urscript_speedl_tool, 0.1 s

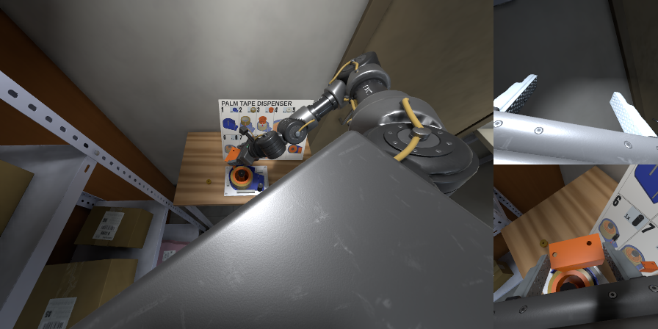R -48 589 388, -63 72 29, 41 0 91, 78. L -4 -269 394, 46 2 89, 71 60 -38, 110. Base. Head -36 60. Camera 749, 0 87 50, 100 0 0

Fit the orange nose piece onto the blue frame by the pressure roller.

speedl(in_tool([-0.149, -0.037, -0.171, 0.49, 0.03, -0.57]), a=5) # right
rq_move(97) # right
speedl(in_tool([0.000, 0.000, 0.000, 0.00, 0.00, 0.00]), a=5) # left
rq_move(0) # left
set_base([0.000, 0.000, 0.00])
set_head([0.00, 0.00])
